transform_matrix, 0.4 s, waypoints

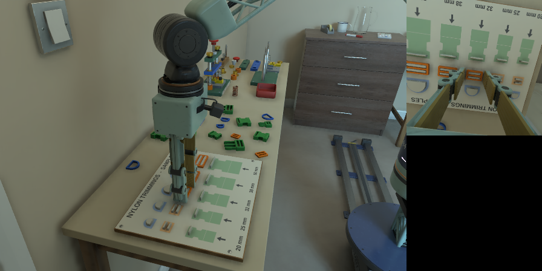R 807 612 35, 0 0 -100, -1 100 0, 48. Camera 605 1148 484, 24 -84 -48, -96 -28 1
matrix: -1.000 -0.008 -0.003 0.807 -0.008 1.000 0.002 0.612 0.003 0.002 -1.000 0.035; gripper: 0.048

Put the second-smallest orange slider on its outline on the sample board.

gripper: 0.055
